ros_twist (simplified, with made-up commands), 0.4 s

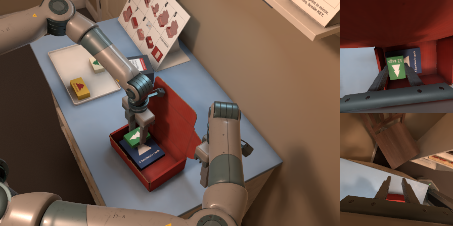R 595 -402 963, -9 -13 -99, -100 5 8, 39. L 585 -67 828, 0 0 -100, -5 -100 0, 56. Base. Camera 106 -643 1900, 47 42 -78, 74 -67 8

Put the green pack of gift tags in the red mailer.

right_twist: {linear: {x: 0.000, y: 0.000, z: 0.000}, angular: {x: 0.00, y: 0.00, z: 0.00}}
right_gripper: {position: 0.039}
left_twist: {linear: {x: -0.003, y: -0.001, z: -0.031}, angular: {x: 0.00, y: 0.00, z: 0.00}}
left_gripper: {position: 0.050}
cmd_vel: {linear: {x: 0.000, y: 0.000}, angular: {z: 0.000}}
